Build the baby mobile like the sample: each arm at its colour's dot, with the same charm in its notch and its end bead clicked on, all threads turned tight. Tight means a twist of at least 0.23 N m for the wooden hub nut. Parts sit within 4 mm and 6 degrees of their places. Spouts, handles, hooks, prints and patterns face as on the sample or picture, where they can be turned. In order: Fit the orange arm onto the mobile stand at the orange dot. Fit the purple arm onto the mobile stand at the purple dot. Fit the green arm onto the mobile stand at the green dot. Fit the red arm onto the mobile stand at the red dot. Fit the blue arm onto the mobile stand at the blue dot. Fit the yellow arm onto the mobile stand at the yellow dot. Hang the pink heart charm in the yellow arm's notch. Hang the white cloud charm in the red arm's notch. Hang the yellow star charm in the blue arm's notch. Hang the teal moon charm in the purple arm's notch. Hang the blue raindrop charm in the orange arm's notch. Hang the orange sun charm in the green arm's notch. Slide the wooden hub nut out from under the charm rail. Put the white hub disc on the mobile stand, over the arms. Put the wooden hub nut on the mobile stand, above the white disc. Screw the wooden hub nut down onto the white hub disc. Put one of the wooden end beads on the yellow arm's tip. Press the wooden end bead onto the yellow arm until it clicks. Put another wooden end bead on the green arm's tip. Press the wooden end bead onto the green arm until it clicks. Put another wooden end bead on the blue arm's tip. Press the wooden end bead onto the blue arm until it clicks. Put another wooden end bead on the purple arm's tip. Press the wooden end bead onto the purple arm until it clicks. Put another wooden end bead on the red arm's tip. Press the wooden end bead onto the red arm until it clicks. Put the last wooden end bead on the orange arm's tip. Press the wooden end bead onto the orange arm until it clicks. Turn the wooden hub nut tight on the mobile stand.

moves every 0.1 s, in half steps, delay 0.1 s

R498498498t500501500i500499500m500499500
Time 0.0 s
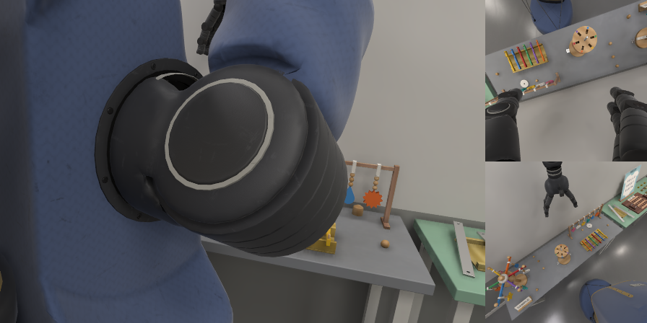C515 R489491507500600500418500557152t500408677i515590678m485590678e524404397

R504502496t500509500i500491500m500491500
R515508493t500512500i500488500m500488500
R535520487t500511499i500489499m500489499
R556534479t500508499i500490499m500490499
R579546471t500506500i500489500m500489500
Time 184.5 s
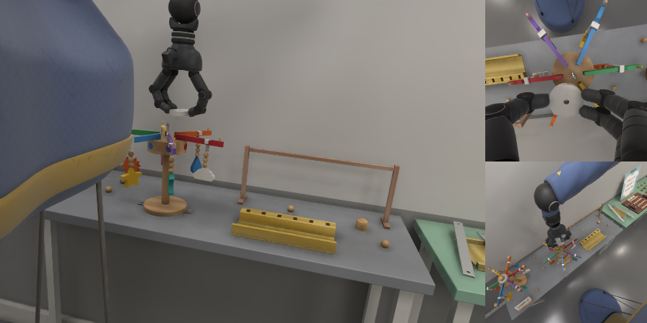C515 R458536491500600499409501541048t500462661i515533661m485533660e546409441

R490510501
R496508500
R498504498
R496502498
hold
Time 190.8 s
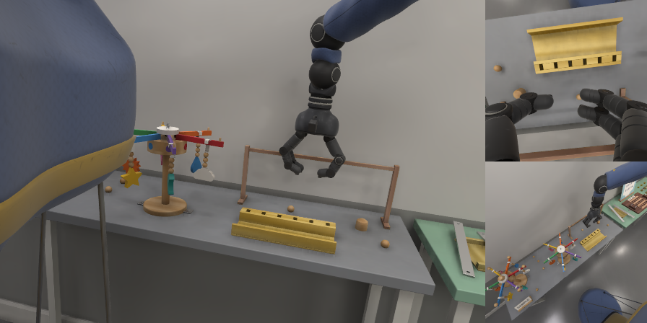C515 R552569478499600499409499541040t500468659i515531660m485530660e595428395

R614558484e523534464
R612554486e521536466
R602552487e523562464
R590550486e523576462
R567540488e517560471
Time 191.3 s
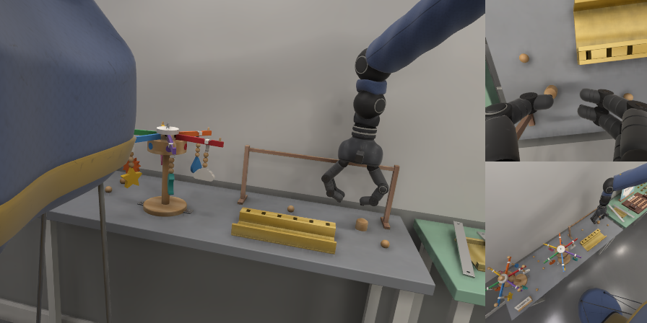C515 R581584474499600499409499541040t500468659i515531660m485530660e602439385

R543532492
R518520498
R502512500
R496506500
R498504498
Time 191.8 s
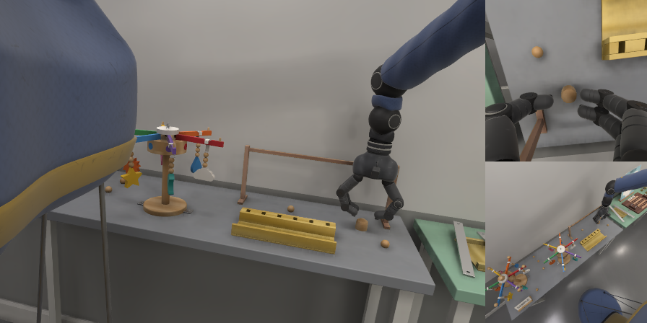C515 R589592473500600500409500541040t500468659i515531660m485530660e604448381

hold
hold
R496496500
hold
hold
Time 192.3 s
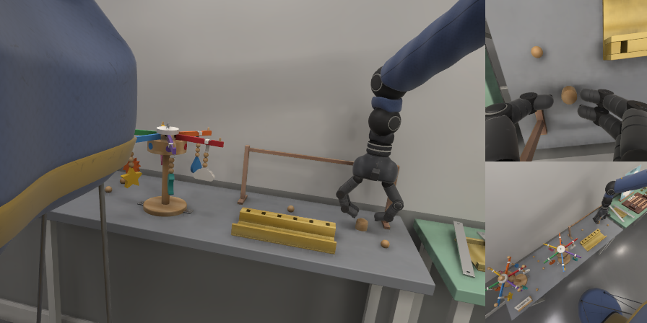C515 R589593473500600500409500541040t500468659i515531660m485530660e604448381

hold
R498500500
R496506500
R494514501
R494520501
R496522502
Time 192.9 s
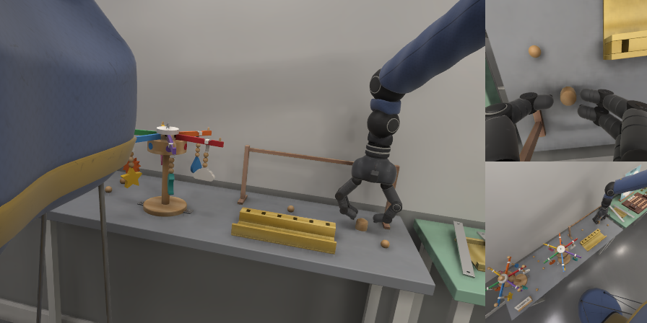C515 R589595473500600500409500541040t500468659i515531660m485530660e604449382

R496522500t500504500i500496500m500496500
R496516500t500505500i500495500m500495500
R496510500i500495500m500495500
Rt500503500i500495500m500495500
R498498498t500502500i500495500m500495500
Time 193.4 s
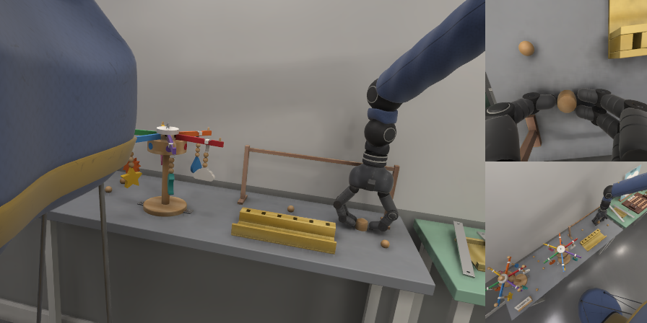C515 R588600474500600500409500541031t500472659i515527660m485526660e603452384

Rt500503500i500495500m500495500
Rt500503500i500495500m500495500
Rt500504500i500495500m500495500
Rt500499500i500499500m500499500
Rt500501498m500499498
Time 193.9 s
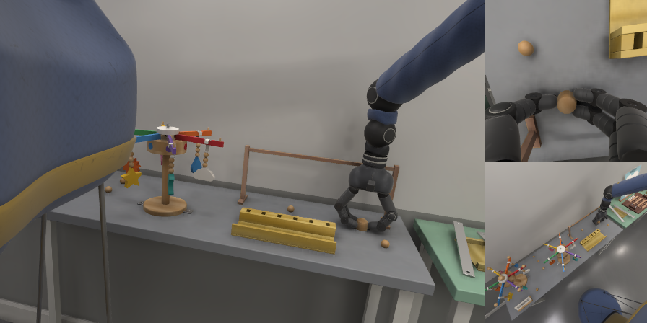C515 R588601474500600500409500541022t500475659i515520660m485520661e603452384

Rt500502498i500499499m500498498
hold
Rt500504499i500497499m500497499
hold
R498494498
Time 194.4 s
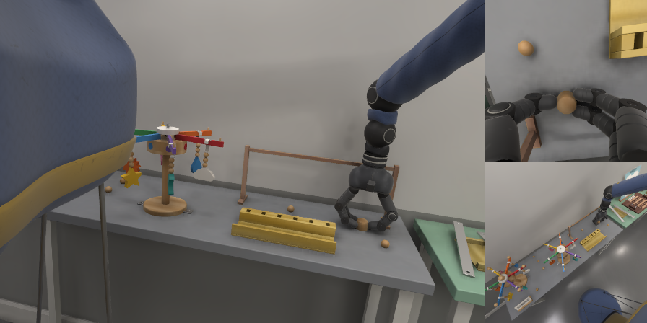C515 R588601474500600500409500541022t500475658i515520660m485520660e603452384

R498490498
R498482498e500492504
R496472500500498500500
R486458501500488500500
R474448500500476500500
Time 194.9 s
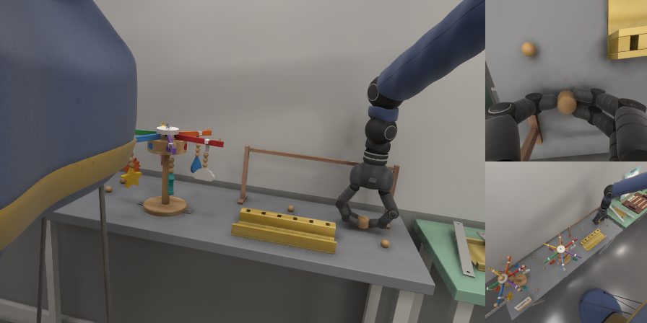C515 R588597473500600500408500539022t500476658i515520660m485520660e603449383

R456440502500458498500e505490492
R440438501500440500500
R426436502500424500500
R415436503498414500500
R409436504498408500500e483458533
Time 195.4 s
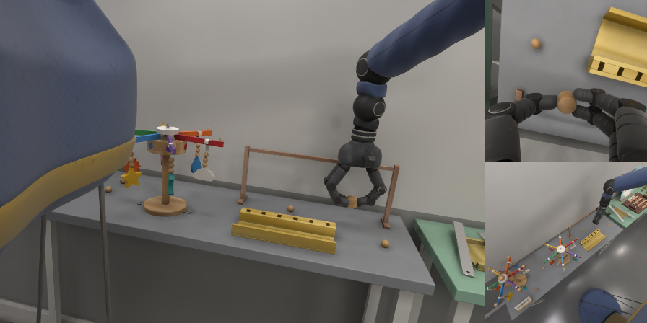C515 R574582474500600501401500489022t500476658i515520660m485520660e603442383

R409436504498408500500e481456534
R409436502500408500500e481456531
R410438500500410500500e479454530
R411436502500410500500e475456536
R411436504498408500500e473454538
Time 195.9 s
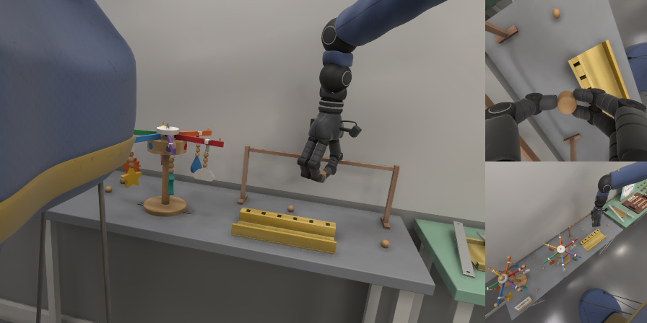C515 R551566475500600501442501419022t500476658i515520660m485520660e598429391

R409436504498408500500e468456541
R407440504498408500500e466454541
R405448504498410500500e462460547
R403456506500410500500e460458547
R399466505500408502500e456464550
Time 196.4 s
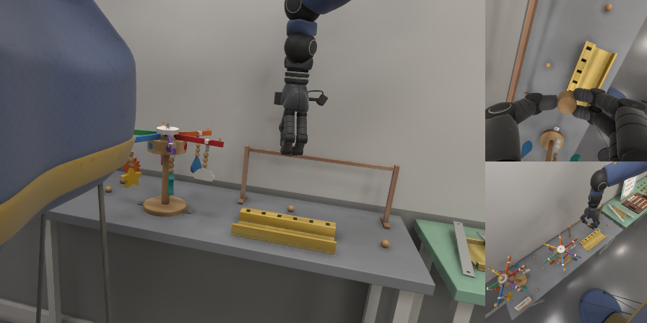C515 R529552476501600500514500401022t500476658i515520660m485520660e590419400

R395472507500408502500e449468556
R393476507500410500500
R393474505500410500500
R393474503498408500500
R393472503500408500500e431464556
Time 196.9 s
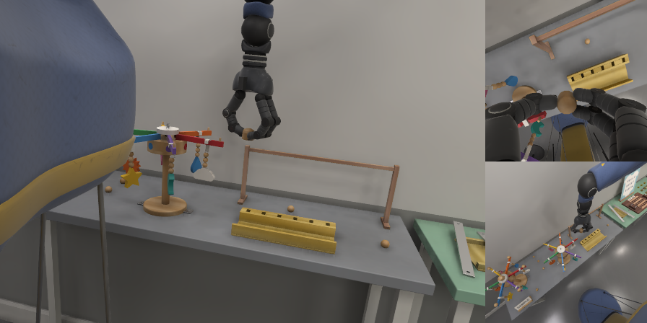C515 R502545478500600500583500444022t500476658i515520660m485520660e576409415

R393472505500410500500
R393472505500410502500
R393472503500408502500
R395472503500410500500e422468545
R403478504500418500500e422468541
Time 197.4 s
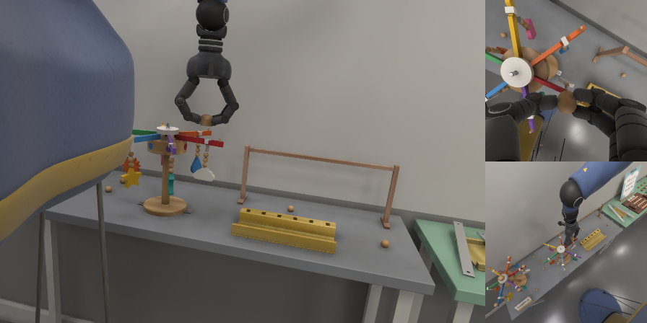C515 R472538480500600500594500533021t500476658i515520660m485520660e551397432

R417484503500430500500t500502500i500497498e435476533
R442492503500450502500
R462500501500468502500
R482506498500484500500
R492508497500494500500
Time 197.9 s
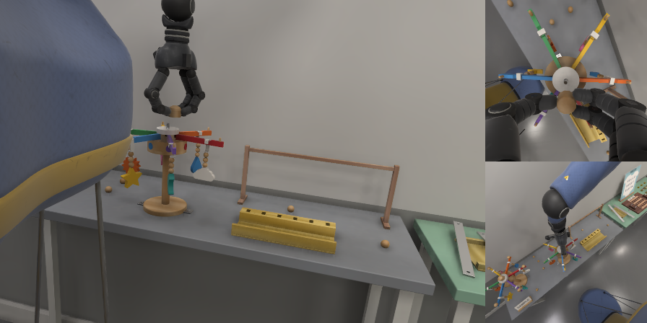C515 R456536481500600500567500574022t500475659i515519660m485520660e539393438

R496506498
R498504500
hold
hold
hold
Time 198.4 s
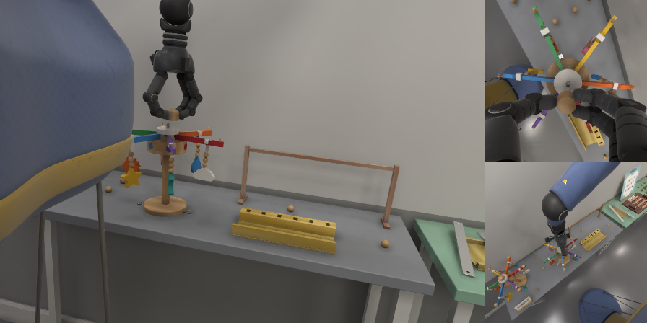C515 R456537481500600500567500575022t500475659i515519660m485520660e539394439

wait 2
R494498501
R492500503502500498500
R487502509
R483504513502500496500
R485506513
R487506509504500498500
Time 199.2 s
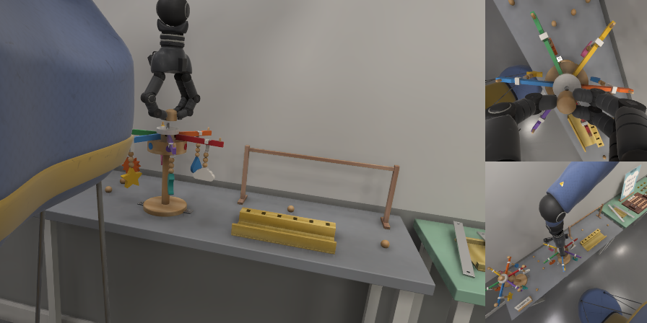C515 R453538483502600501567498575022t500475659i515519660m485520660e535395442

R492506503
R496506500
R498506498
R496506500
R496506500
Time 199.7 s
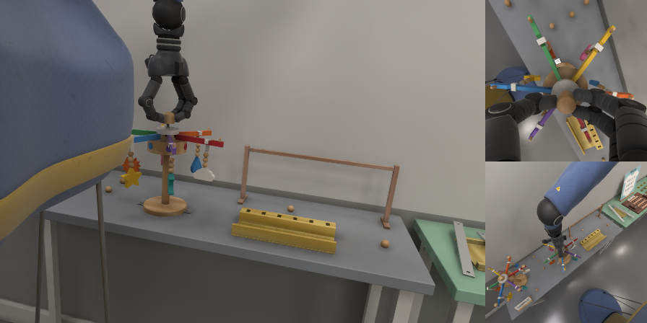C515 R452540484502600503567497575022t500475659i515519659m485520660e534396443

hold
R498500498
hold
hold
hold
Rt500505497i500496498m500496499
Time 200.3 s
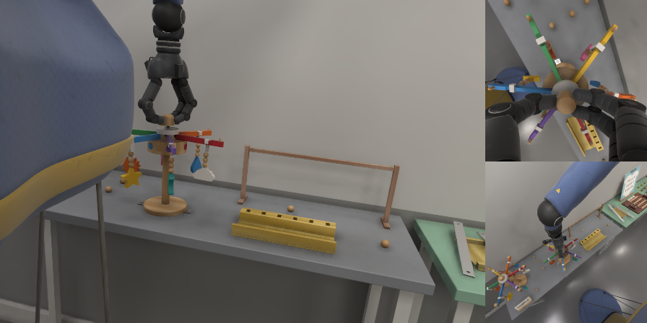C515 R452542484502600503567497575021t500475659i515519659m485519660e534397443

R496500498t500508496i500494497m500494498
R498504498t500509496
R498508498500502498500i500493498m500493498
R498508498500508498500i500493497
R496506500500518500500
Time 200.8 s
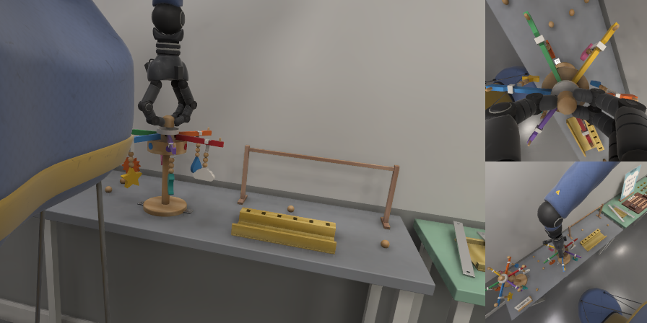C515 R452543484503600503567496574020t500477658i515519659m485519660e533398444

R496502498500540500500m500493497
R498498498500562500500e506518505
R496498498500582502500
R496498498500596502500
R496498498500602502500e514532505
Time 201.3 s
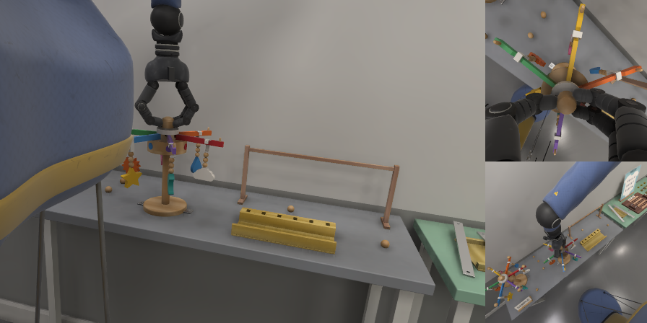C515 R452544484503600501598496521020t500476658i515519659m485519660e535403445

R496498498500602500500
R496498498500600500500
R496498498500600500500
R496498498500600502500e520532500
R496498498500600502500
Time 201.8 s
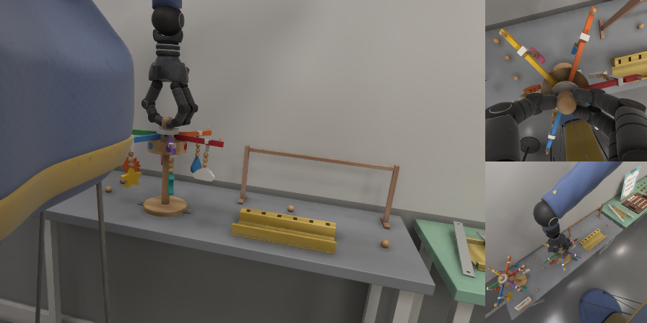C515 R452544484503600498581496442020t500476658i515519659m485519660e538410446

R496498498502600500500
R496498498502600500500
R496498498500600500500e524532496
R496498500500600500500
R496498500502600500500
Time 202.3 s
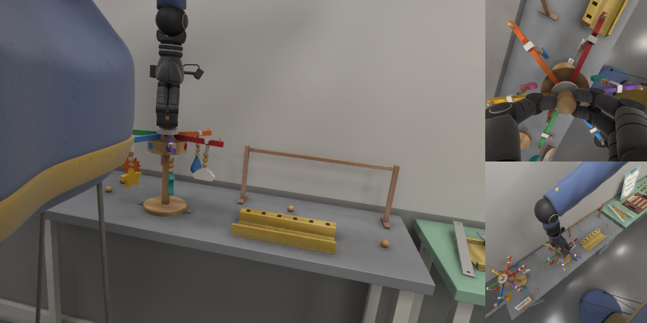C515 R452544484500600496495496400020t500476658i515519659m485519660e544419446

R496496500502600500500e523530494
R496498500500600500500
R496498500500600500500
R496498500502600500500e521530494
R496498500502598500500
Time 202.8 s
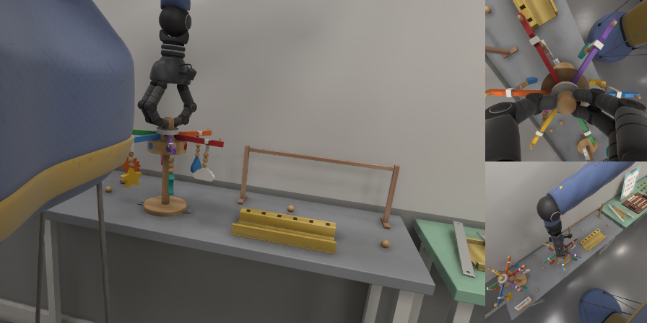C515 R452544484497600497423496436020t500476658i515519659m485519660e548425444

R496498500500596500500
R498498500500596500500e510524497
R498498500500596498500
R498498500500596498500
R496498500500596500500i500493498m500492496e506516499
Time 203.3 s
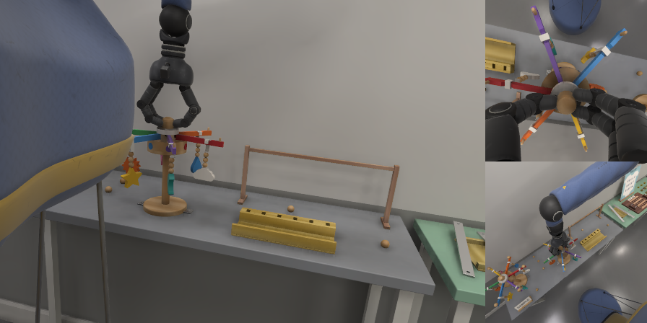C515 R452544484496600501404496528020t500476658i515519659m485519660e551433444

R498498500500592500500e492470499
R498498500500586498500t500507497i500495498m500493497e476424502
R498498500500568498500t500503499i500498499m500497499e480434500
R498498500500546500500t500499500i500501500m500501500
R498498498500522500500t500498500i500502500m500502500
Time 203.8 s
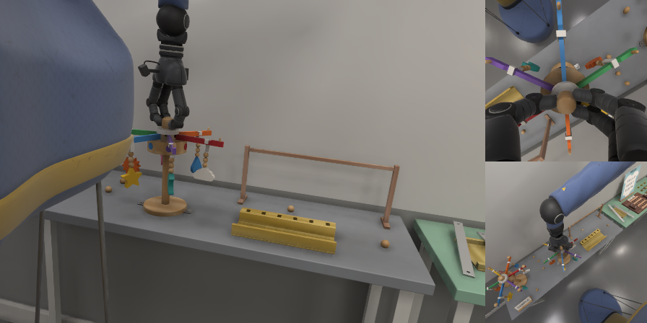C515 R452544484498600503440496580021t500476659i515519659m485519660e548422444

Rt500497500i500504500m500504500
Rt500496500i500505500m500504500
R498496500500500500500t500495500i500508500m500508500
R496496498t500497500
Rt500499500i500504501m500504500
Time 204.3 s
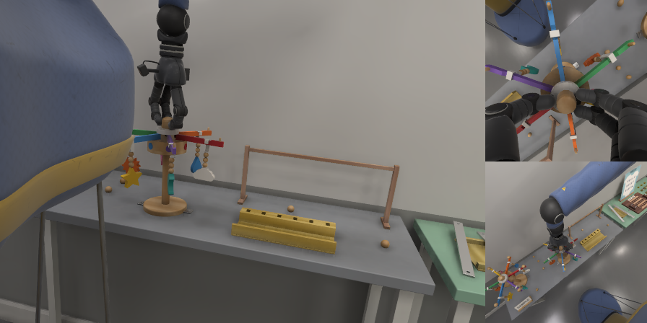C515 R452544485498600503445496584033t500470659i515526660m485526660e548422444

hold
R498498500498490498500
R498498500498476498500e496494502
R498498498498454498500i500499500
R500496498498430498500e494482499
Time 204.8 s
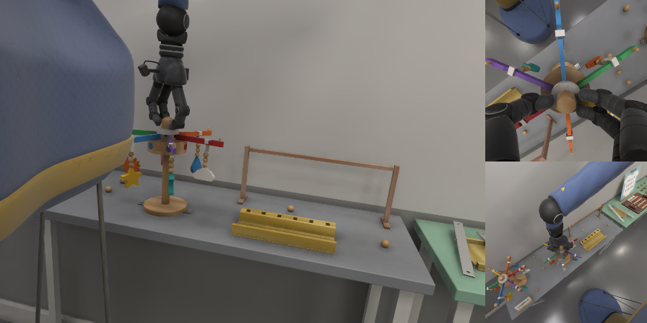C515 R452544484498600502436497576036t500470659i515529660m485528661e547422444

R500496498498414498500
R500496498498404496500e488474501
R498498500500400496500
R498498502500400498500e486474501
R496498500500400500500
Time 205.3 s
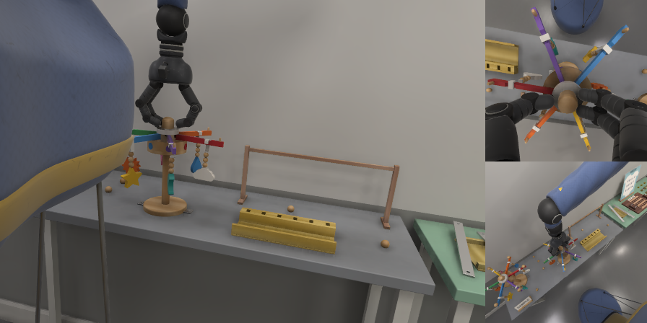C515 R453544484500600500400500504035t500470659i515528660m485528661e544415444

R498496500500400500500
R498498500500400498500e484476501
R498498500500400498500
R494496501500398500500e484472499
R494498499500398500500
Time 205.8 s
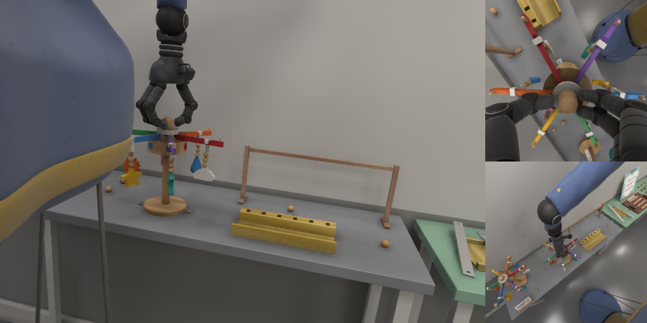C515 R453544485500600500436500423035t500470659i515528660m485528661e540408444

R494498499500400500500
R496498500500400500500e484474499
R496496500500400500500
R494496497502400500500
R494498495502400500500e480474498
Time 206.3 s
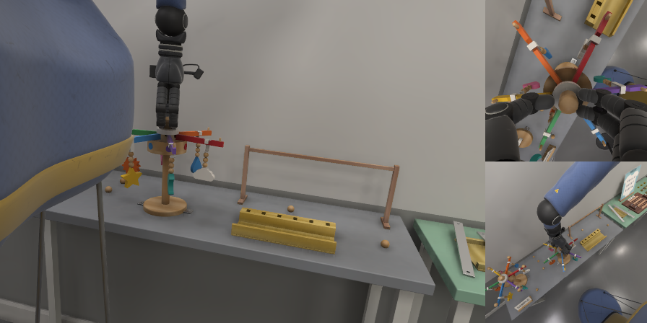C515 R452544485500600500523500403035t500470659i515528660m485528661e535400444

R496498496500400500500
R496496498500398500500
R496498496500398500500e478474498
R496498496500400500500
R496496496500400500500
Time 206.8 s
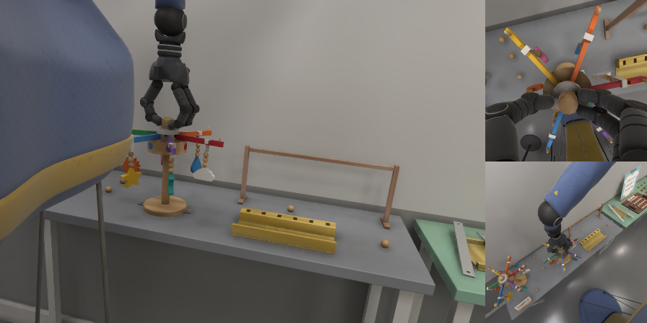C515 R452544485500600500592500460035t500470659i515528660m485528661e529393443

R496498496500400500500e474476498
R496496498502400500500
R498498496502400500500
R500496496500404500500e508508501
R500498496500412498500t500503500i500497500m500497500e534540507
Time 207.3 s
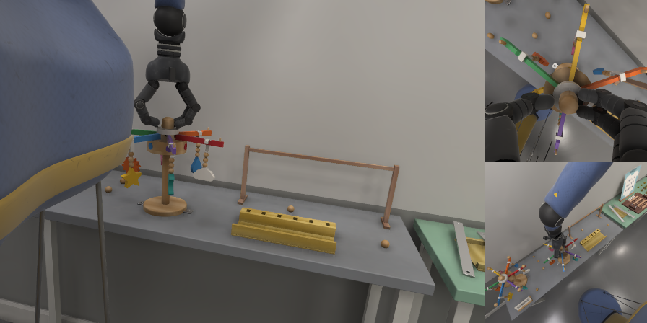C515 R451544484500600500583500556035t500470659i515528660m485528661e524385442

R500498498500434500500t500505500i500495500m500494500
R498498500500456500500t500505500i500495500
R496498498500476500500t500504500i500495500m500494500
Ri500495500m500494500
Rt500503500i500495500m500499500
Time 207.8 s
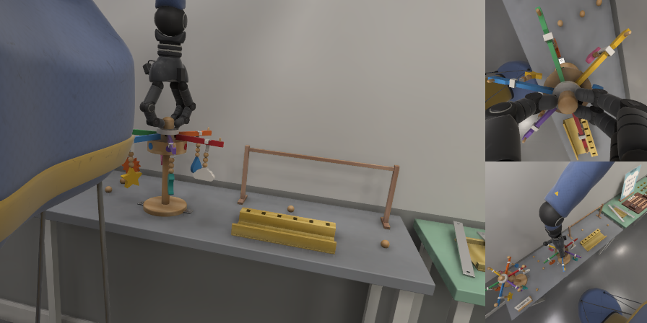C515 R452544484500600500557500582024t500476659i515522660m485523661e526388442

R496498498t500503500i500500499m500500499
Rt500501499i500498499m500496498
R496498498500510498500t500504497i500495497m500493497
R496498500500522498500i500494497
R496498500500544500500t500505497i500494497m500492497
R496496498500566500500i500494497
